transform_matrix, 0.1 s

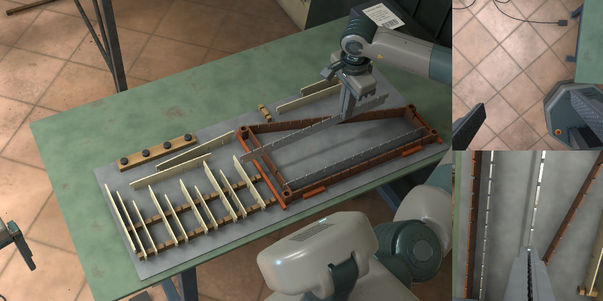R 474 -539 117, -1 -5 -100, 98 -21 0, 2. L 505 363 239, 0 0 -100, 0 -100 0, 128. Base. Camera -139 324 1257, 49 -38 -79, -61 -79 0
right matrix: 0.205 0.979 -0.007 0.474 0.977 -0.206 -0.049 -0.539 -0.050 0.003 -0.999 0.117; gripper: 0.002
left matrix: 1.000 0.001 -0.002 0.505 0.001 -1.000 -0.001 0.363 -0.002 0.001 -1.000 0.239; gripper: 0.128
base: 0.000 0.000 0.000

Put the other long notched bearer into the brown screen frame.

right matrix: 0.207 0.978 -0.017 0.433 0.976 -0.207 -0.061 -0.591 -0.063 -0.004 -0.998 0.114; gripper: 0.000
left matrix: 1.000 0.001 -0.003 0.505 0.001 -1.000 -0.001 0.363 -0.003 0.001 -1.000 0.238
